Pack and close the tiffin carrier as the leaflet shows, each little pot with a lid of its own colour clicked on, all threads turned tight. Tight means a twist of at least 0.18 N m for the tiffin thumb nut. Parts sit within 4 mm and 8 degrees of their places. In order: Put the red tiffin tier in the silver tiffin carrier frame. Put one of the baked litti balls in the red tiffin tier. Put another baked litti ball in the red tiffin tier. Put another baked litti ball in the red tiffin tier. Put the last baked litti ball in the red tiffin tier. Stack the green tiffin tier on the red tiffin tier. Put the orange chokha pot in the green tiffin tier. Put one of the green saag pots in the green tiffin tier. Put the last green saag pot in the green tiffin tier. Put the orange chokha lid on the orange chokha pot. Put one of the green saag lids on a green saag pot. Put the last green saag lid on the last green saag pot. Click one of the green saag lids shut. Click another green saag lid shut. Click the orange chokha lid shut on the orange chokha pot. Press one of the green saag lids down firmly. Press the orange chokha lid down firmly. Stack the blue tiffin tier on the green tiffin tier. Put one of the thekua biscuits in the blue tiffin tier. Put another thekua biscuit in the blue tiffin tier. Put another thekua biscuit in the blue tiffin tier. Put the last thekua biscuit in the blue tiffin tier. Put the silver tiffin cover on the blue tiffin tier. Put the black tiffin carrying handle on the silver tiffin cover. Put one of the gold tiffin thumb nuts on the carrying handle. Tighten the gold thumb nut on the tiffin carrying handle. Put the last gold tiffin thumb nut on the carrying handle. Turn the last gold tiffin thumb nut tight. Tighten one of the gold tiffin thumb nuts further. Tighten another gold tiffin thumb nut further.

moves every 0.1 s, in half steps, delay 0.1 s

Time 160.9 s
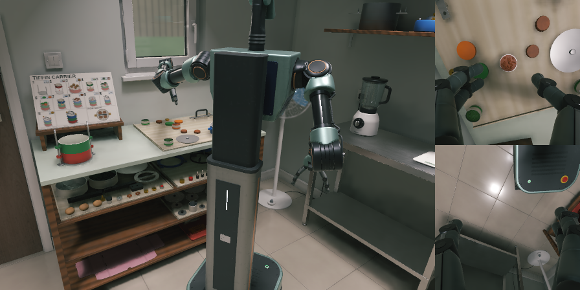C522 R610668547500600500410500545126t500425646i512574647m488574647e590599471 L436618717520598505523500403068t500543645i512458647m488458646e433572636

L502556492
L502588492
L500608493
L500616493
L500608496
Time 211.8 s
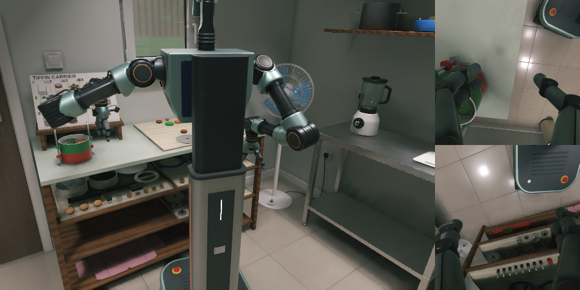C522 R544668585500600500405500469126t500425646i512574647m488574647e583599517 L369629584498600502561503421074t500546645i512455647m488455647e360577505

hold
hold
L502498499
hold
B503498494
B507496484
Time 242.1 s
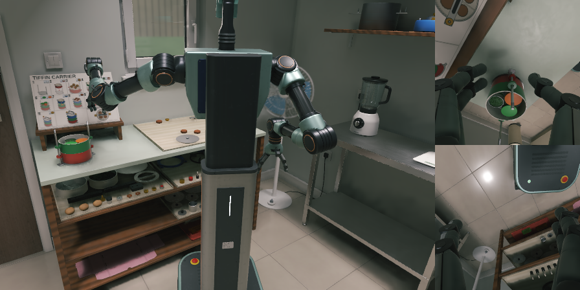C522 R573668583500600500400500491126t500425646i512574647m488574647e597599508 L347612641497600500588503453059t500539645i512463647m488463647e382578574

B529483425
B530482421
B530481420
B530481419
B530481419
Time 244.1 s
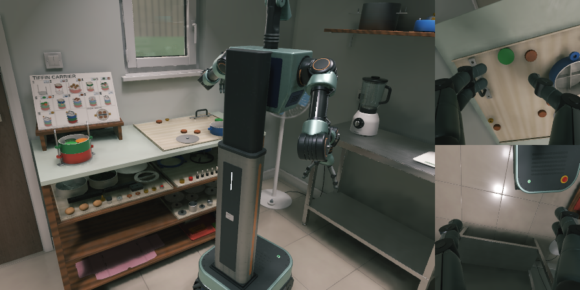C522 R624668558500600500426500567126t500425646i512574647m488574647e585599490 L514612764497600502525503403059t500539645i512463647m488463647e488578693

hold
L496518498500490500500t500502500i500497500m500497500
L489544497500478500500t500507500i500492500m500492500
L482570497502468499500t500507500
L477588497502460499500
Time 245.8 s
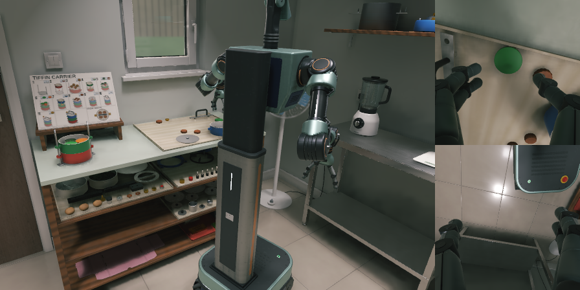C522 R624668558500600500426500567126t500425646i512574647m488574647e585599490 L507644764498600502569503427073t500546645i512456647m488455647e485587687

L502560499
L502564499
L502556499
L501540497
L501520497
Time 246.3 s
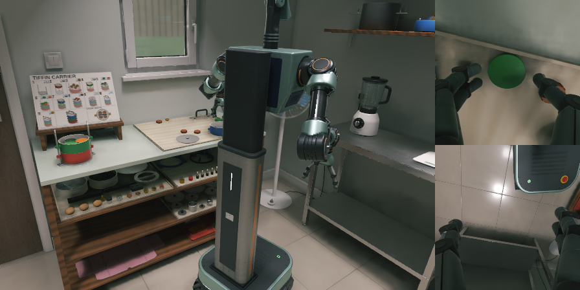C522 R624668558500600500426500567126t500425646i512574647m488574647e585599490 L507659764498600502569502427073t500546645i512456647m488455647e492591686

hold
hold
L499504498
Lt500496500i500504500m500504500
Lt500488500i500512500m500512500
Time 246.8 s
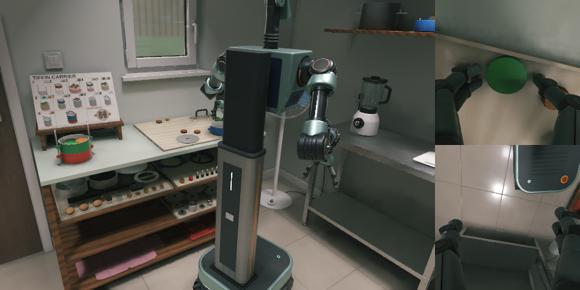C522 R624668558500600500426500567126t500425646i512574647m488574647e585599490 L507660764499600502568502427073t500545645i512456647m488455647e492591686

Li500512500m500512500
Lt500496500i500501500m500501500
Lt500491499i500504499m500504499
Lt500486498i500508499m500508499
Lt500483497i500511498m500511498
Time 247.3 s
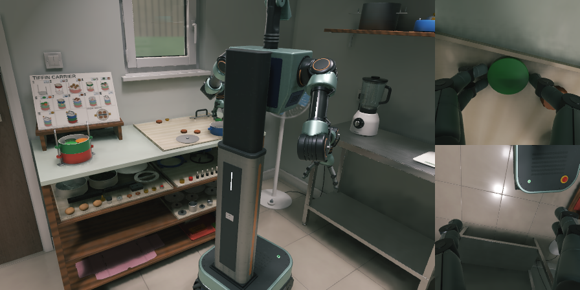C522 R624669558500600500426500567126t500425646i512574647m488574647e585599490 L507660764499600501568502427059t500540645i512464647m488464647e492591686

Lt500485498i500510499m500510499
L497500499t500485498
L497482499
L496460500501496502500i500510498m500510498
L496436500500482500500
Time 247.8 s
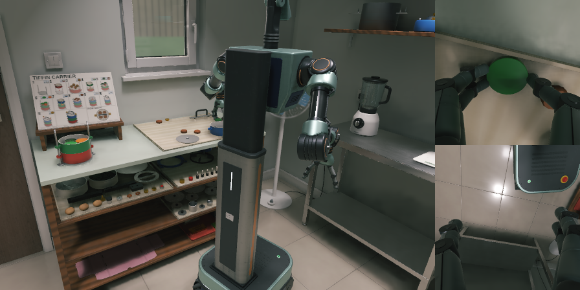C522 R624668558500600500426500567126t500425646i512574647m488574647e585599490 L507658764498600502569502427052t500535645i512466647m488466647e490591686

L493418500500466500500
L488402500500448500500
L485390502500432500500
L483388503500426500500
L482386501500422500500
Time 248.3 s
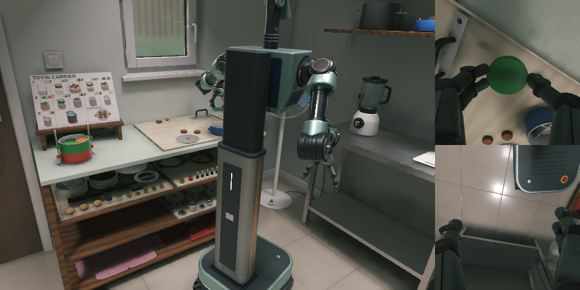C522 R624668558500600500426500567126t500425646i512574647m488574647e585599490 L505637765498600501591503458052t500536645i512467647m488466647e484584688

L484392500500424500500
L487402501500430500500
L488424500500446500500
L491448501500464500500
L495472499500480500500
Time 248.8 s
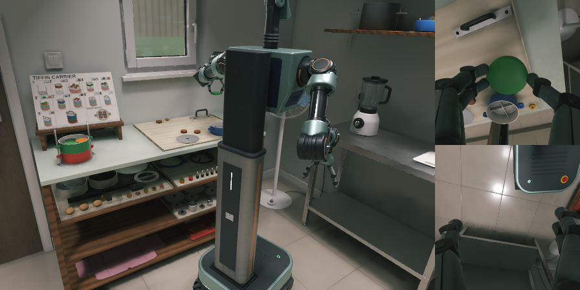C522 R624668558500600500426500567126t500425646i512574647m488574647e585599490 L500609766497600500597503525052t500536645i512467646m488466647e481572693

hold
L501498497
hold
hold
B495502506
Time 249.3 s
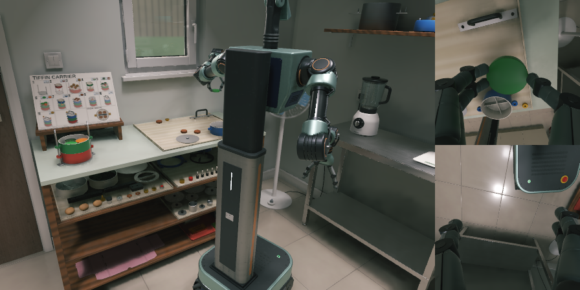C522 R624668558500600500426500567126t500425646i512574647m488574647e585599490 L500607766497600499595503530052t500536645i512467646m488466647e482572693

B487504516
B478507527
B468510538
B460512547
B452514557
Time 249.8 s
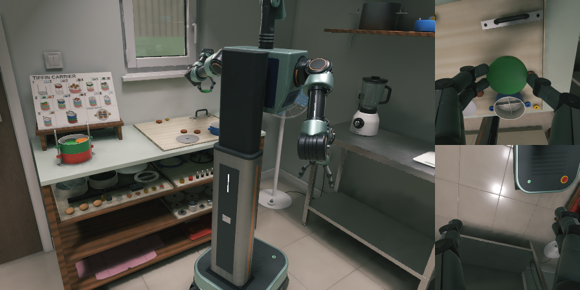C522 R616669560500600500420500560126t500425646i512574647m488574647e582598487 L472607755497600499592503539052t500536645i512467646m488466647e456572677

B447516564
B443516569
B439517573
B437517576
B435517579
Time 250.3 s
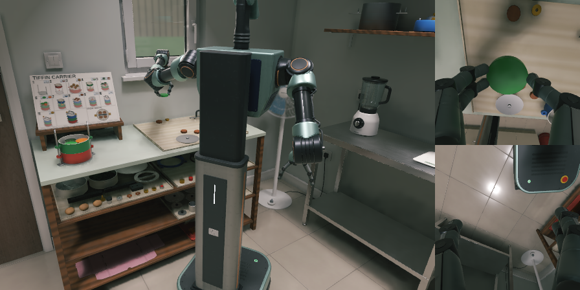C522 R590668559500600500407500537126t500425646i512574647m488574647e577599480 L402607711498600498579503561052t500536645i512467646m488466647e405572630

B436517578
B438517575
B440517572
B446515565
B451514559
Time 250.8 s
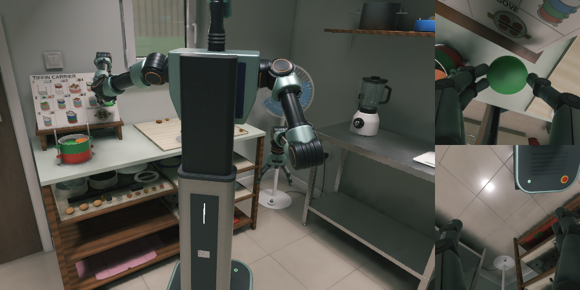C522 R567668551500600500401500512126t500425646i512574647m488574647e574599473 L345607650498600498561502579052t500536645i512467646m488466647e373572580

B459512550
B467510540
B475508531
B484505520
B493502509
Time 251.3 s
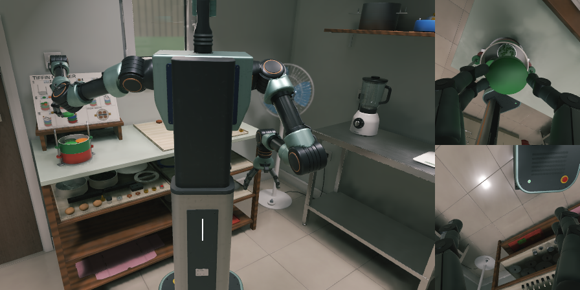C522 R552668542500600500400500494126t500425646i512574647m488574647e574599467 L317607600499600498546502589052t500536645i512467646m488466647e356572536

hold
hold
hold
hold
hold
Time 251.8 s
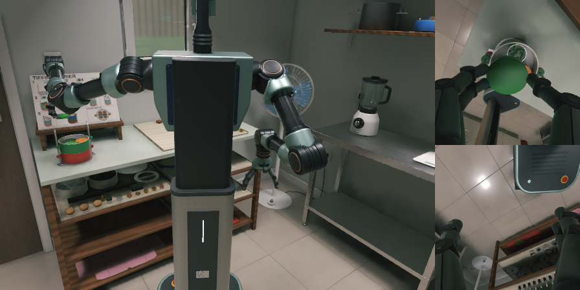C522 R551669542500600500400500493126t500425646i512574647m488574647e573599466 L315607596499600498544503590052t500536645i512467646m488466647e355572532

hold
hold
hold
L508520509500504500500
L513548518501506502500
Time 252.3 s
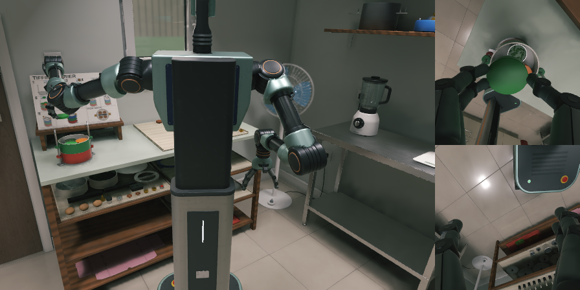C522 R551668542500600500400500493126t500425646i512574647m488574647e573599466 L315607596499600498544503590052t500536645i512467646m488466647e355572532

L516578523501508502500
L513590522501508502500
L510584513
L504562502
L502542499
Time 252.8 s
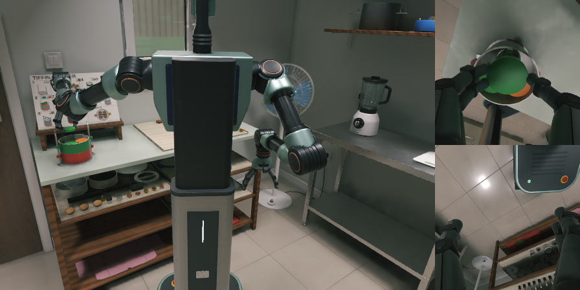C522 R551668542500600500400500493126t500425646i512574647m488574647e573599466 L318629601498600498549503587052t500536645i512467646m488466647e361581535

L502528499
L500522500
L500520500
L502510499
hold
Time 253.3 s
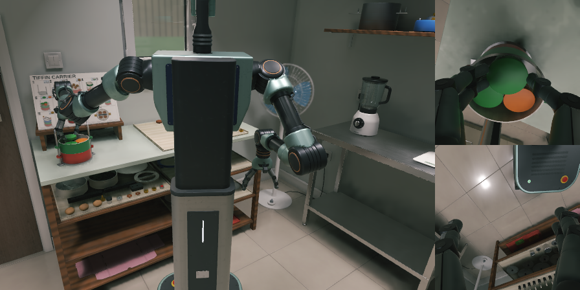C522 R551668542500600500400500493126t500425646i512574647m488574647e573599466 L318637602498600498549503587052t500536645i512467646m488466647e362584536

hold
hold
L501498497
hold
L501502497
L502506499
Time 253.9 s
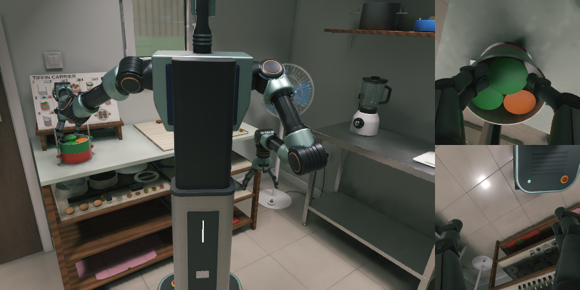C522 R551668542500600500400500493126t500425646i512574647m488574647e573599466 L317637601498600498549503587052t500536645i512467646m488466647e362584536

L502508499
L502504499
hold
hold
hold
Lt500493499i500505499m500505499
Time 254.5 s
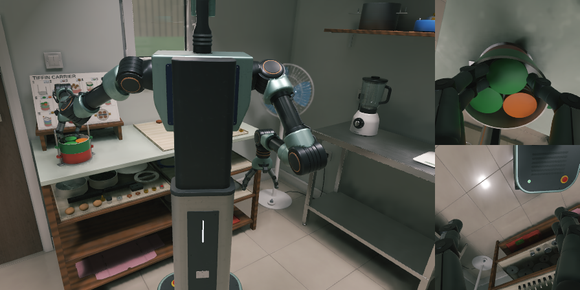C522 R551668542500600500400500493126t500425646i512574647m488574647e573599466 L317639602498600498549503587054t500537646i512466647m488466647e363584536

Lt500499500i500501500m500501500
Lt500501500i500499500m500499500
Lt500503500i500497500m500497500
L501498497
Lt500501500
L501492497
L501480497i500497500
L502468499
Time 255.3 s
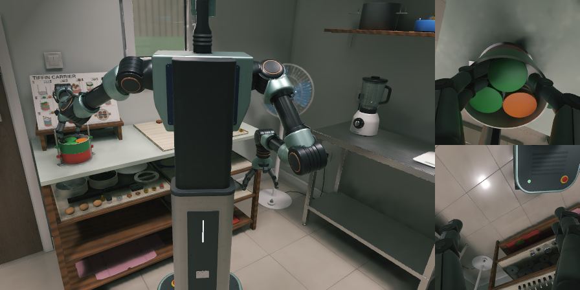C522 R551668542500600500400500493126t500425646i512574647m488574647e573599466 L317639601498600498549503587058t500539645i512465646m488463646e363584536

L502460499
L503466498
L503484498
hold
hold
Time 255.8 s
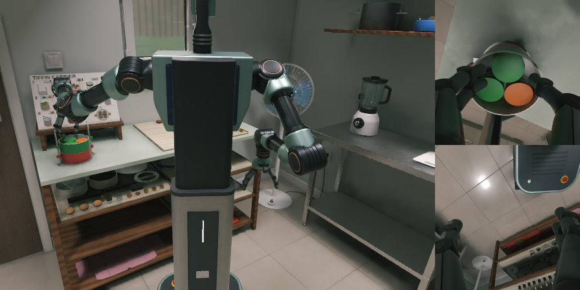C522 R551668542500600500400500493126t500425646i512574647m488574647e573599466 L317632601498600498549503587059t500539645i512463646m488463646e361582535

hold
L502496499
L502488499502502499500t500492500i500508500m500508500
L502478499502502496500t500488500i500512500m500512500
L499470498t500488500i500512500m500512500
L500470500501500497500t500488500i500512500m500512500
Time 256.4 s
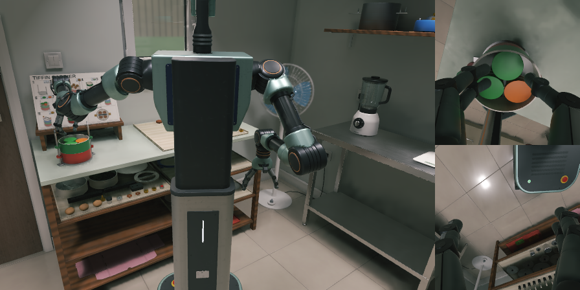C522 R551668542500600500400500493126t500425646i512574647m488574647e573599466 L317628602499600499550501587040t500529646i512472647m488473647e360580536

L502476499502500499500t500488500i500512500m500512500
Lt500488500i500512500m500512500
Lt500496499i500503499m500503499
L502496499t500485494i500512496m500512496
Lt500497499i500502499m500502499
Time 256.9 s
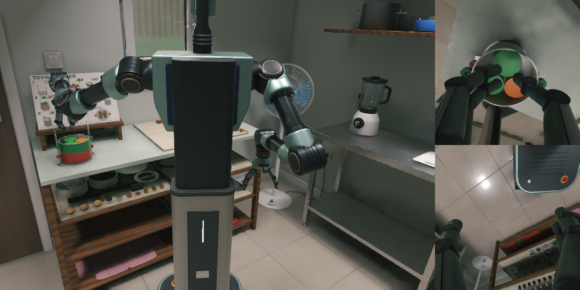C522 R551668542500600500400500493126t500425646i512574647m488574647e573599466 L317626602500600500550500587015t500516645i512484646m488485646e360579535

Lt500487495i500510497m500511497
Lt500506503i500496502m500496502
Lt500500501i500500501m500501500
L503498498500502500500t500491496i500508497m500508497
L503502498500514500500t500498500i500501500m500501500
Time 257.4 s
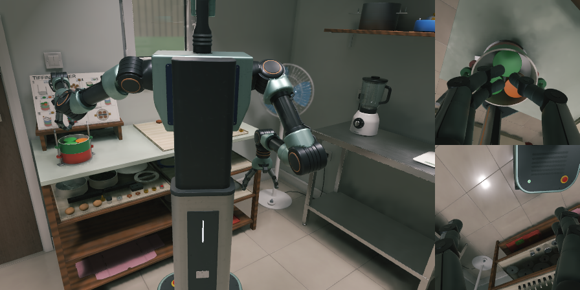C522 R551668542500600500400500493126t500425646i512574647m488574647e573599466 L317626602500600500551500586000t500508643i512490645m488491644e360579536

L503508498500528500500t500493497i500506498m500506498
L502514499500544500500t500509504i500495503m500494503
L503518498500552500500
L503522498500550500500
L503524498500542500500
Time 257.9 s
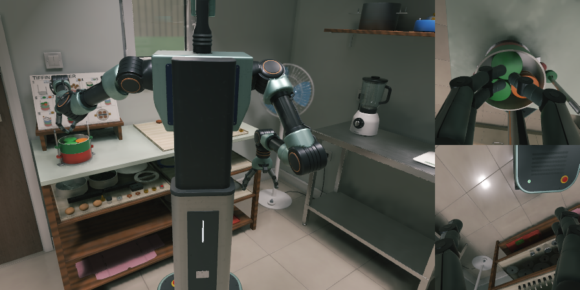C522 R551668542500600500400500493126t500425646i512574647m488574647e573599466 L318630602500600500577500564005t500511645i512490646m488490646e360580536

L502528499500526500500
L501530497500512500500
L503524498
L503518498
L502514499
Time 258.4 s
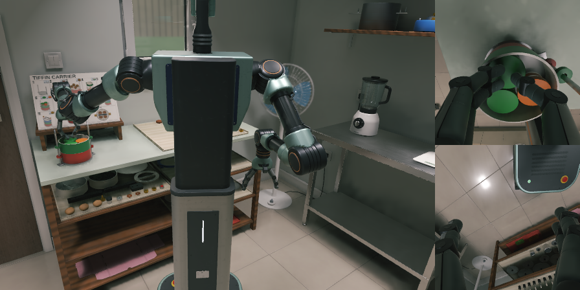C522 R551668542500600500400500493126t500425646i512574647m488574647e573599466 L318638602501600500587500550008t500513645i512489646m488489646e362583536

L502516499
L502522499
L502528499
L502530499i500499501m500499501
L499530498t500500501
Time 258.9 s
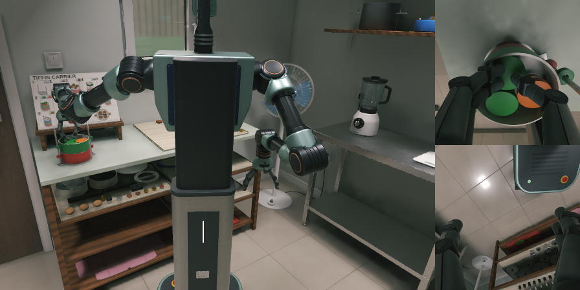C522 R552669541500600500400500493126t500425646i512574647m488574647e573599466 L318638602500600501587500550008t500513645i512488646m488488646e363583537

L499532498t500498500i500501500m500501500
Lt500495498i500504499m500504499
Lt500491497i500507498m500506498
Lm500507498
L502526499t500492497i500506498m500506498
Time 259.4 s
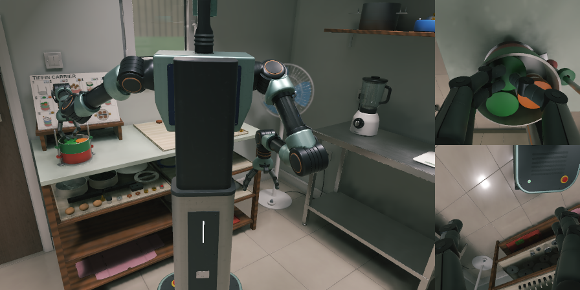C522 R552669541499600500400500493126t500425646i512574647m488574647e573599466 L318639601499600500587500550001t500509643i512491645m488491645e363583537

L503508501t500499500i500501500m500501500
L504490500t500506502i500495502m500495502
L503480501t500510504i500492503m500492503
L502472496t500509503
L510472485
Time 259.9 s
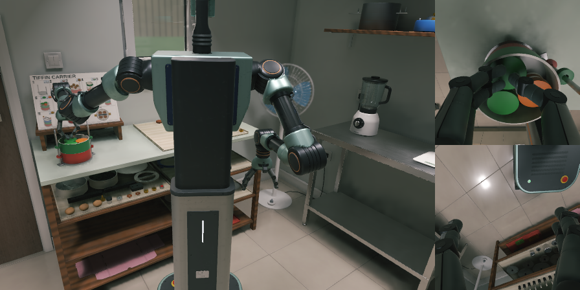C522 R551668542500600500400500493126t500425646i512574647m488574647e573599466 L317636602500600500587500550008t500513645i512488646m488488646e362583536

L517478466
L523488449
L527498440
L526508449502500499500
L520516464
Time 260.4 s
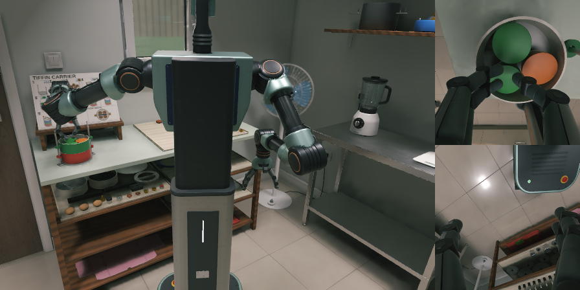C522 R551668542500600500400500493126t500425646i512574647m488574647e573599466 L322634591500600500587501550012t500515645i512486646m488486646e355579520

L511518484
L505516497
L503516501
L502516499
L501522497
